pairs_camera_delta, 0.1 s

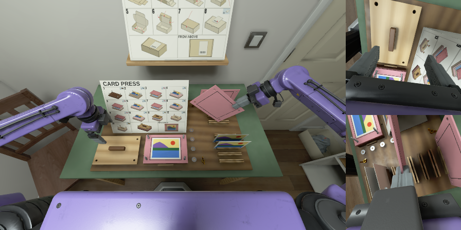R 293 -46 610, -61 40 68, 14 -79 59, 3. L -299 70 581, 0 54 84, 0 -84 54, 94. Base. Head 0 57. Camera 703, 0 -54 -84

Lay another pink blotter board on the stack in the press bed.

R: position x=-26 y=+38 z=-28 rotation rx=-2.0 ry=-11.8 rz=+15.9 grip=-3 | L: position x=+0 y=+0 z=+0 | base forward=+0 left=+0 turn_left=+0.0
